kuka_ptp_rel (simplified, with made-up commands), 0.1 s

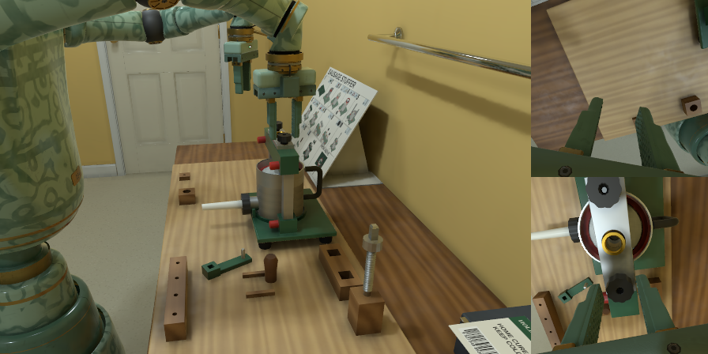R joints 114 4 -122 63 145 -87 159, 569 -48 243, 0 -1 -100, 100 9 0, 35. L joints 88 49 -71 90 130 -128 -126, 524 298 265, 0 0 -100, -52 -85 0, 36. Torso joints 341. Base. Camera 412 -822 485, 14 91 -39, 99 -15 -1

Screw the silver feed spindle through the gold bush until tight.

R: PTP_REL {A1 0.95, A2 0.50, A3 0.77, A4 -0.02, A5 0.89, A6 -1.76, A7 -1.14}
